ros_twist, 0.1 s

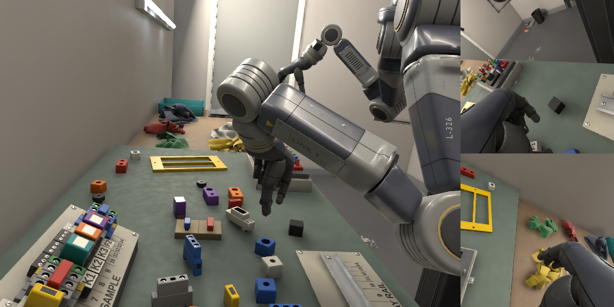R 382 -370 1075, 0 0 -100, 100 0 0, 96, tips 15 -12 123, 21 106 124, 4 106 125, -13 107 122, -28 104 102. L 279 214 934, 0 0 -100, 19 98 0, 26, tips 15 -18 124, 15 -76 125, 6 -44 74, -10 -40 66, -21 -39 59. Base. Camera 183 762 1179, 31 -91 -28, -94 -34 8

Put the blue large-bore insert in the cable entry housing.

right_twist: {linear: {x: 0.000, y: 0.000, z: 0.000}, angular: {x: 0.00, y: 0.00, z: 0.00}}
right_gripper: {position: 0.096}
right_thumb: {thumb_x: 0.000, thumb_y: 0.000, thumb_z: 0.000}
right_index: {index_x: 0.000, index_y: 0.000, index_z: 0.000}
right_middle: {middle_x: 0.000, middle_y: 0.000, middle_z: 0.000}
right_ring: {ring_x: 0.000, ring_y: 0.000, ring_z: 0.000}
right_little: {little_x: 0.000, little_y: 0.000, little_z: 0.000}
left_twist: {linear: {x: -0.007, y: 0.115, z: -0.067}, angular: {x: 0.03, y: -0.02, z: -0.21}}
left_gripper: {position: 0.026}
left_thumb: {thumb_x: 0.000, thumb_y: 0.000, thumb_z: 0.000}
left_index: {index_x: 0.000, index_y: 0.000, index_z: 0.000}
left_middle: {middle_x: 0.000, middle_y: 0.000, middle_z: 0.000}
left_ring: {ring_x: 0.000, ring_y: 0.000, ring_z: 0.000}
left_little: {little_x: 0.000, little_y: 0.000, little_z: 0.000}
cmd_vel: {linear: {x: 0.000, y: 0.000}, angular: {z: 0.00}}
